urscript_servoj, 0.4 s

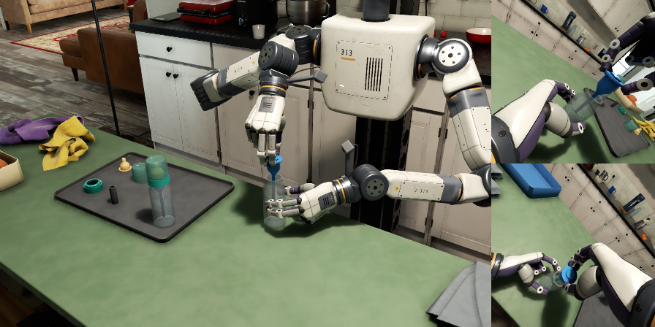R joints 76 24 -59 105 50 -97 53, 570 -38 182, 0 0 -100, 98 22 0, 33, tips 15 21 124, 24 70 125, 6 69 125, -10 43 56, -22 42 51. L joints 32 31 -49 105 36 -24 90, 569 -31 69, 8 -96 -26, -100 -8 0, 48, tips 16 -15 125, 24 -78 125, 6 -78 126, -11 -42 56, -22 -42 51. Torso joints 620. Base. Camera 1406 463 686, -73 -50 -47, -55 84 -5
servoj([1.3284, 0.4195, -1.0360, 1.8273, 0.8810, -1.6898, 0.9268]) # right
rq_move(166) # right
set_thumb([0.015, 0.021, 0.124]) # right
set_index([0.024, 0.070, 0.125]) # right
set_middle([0.006, 0.069, 0.125]) # right
set_ring([-0.010, 0.043, 0.056]) # right
set_little([-0.022, 0.042, 0.051]) # right
servoj([0.5555, 0.5450, -0.8575, 1.8386, 0.6211, -0.4173, 1.5695]) # left
rq_move(127) # left
set_thumb([0.016, -0.015, 0.125]) # left
set_index([0.024, -0.078, 0.125]) # left
set_middle([0.006, -0.078, 0.126]) # left
set_ring([-0.011, -0.042, 0.056]) # left
set_little([-0.022, -0.042, 0.051]) # left
set_torso([0.620])
set_base([0.000, 0.000, 0.0000])

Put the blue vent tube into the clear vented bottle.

servoj([1.2676, 0.4430, -1.0834, 1.8487, 0.8275, -1.6263, 0.9473]) # right
rq_move(207) # right
set_thumb([0.016, 0.029, 0.123]) # right
set_index([0.023, 0.065, 0.124]) # right
set_middle([0.006, 0.066, 0.124]) # right
set_ring([-0.011, 0.042, 0.057]) # right
set_little([-0.021, 0.041, 0.052]) # right
rq_move(167) # left
set_thumb([0.016, -0.026, 0.123]) # left
set_index([0.023, -0.072, 0.125]) # left
set_middle([0.006, -0.072, 0.124]) # left
set_ring([-0.011, -0.043, 0.056]) # left
set_base([0.000, 0.000, -0.0001])
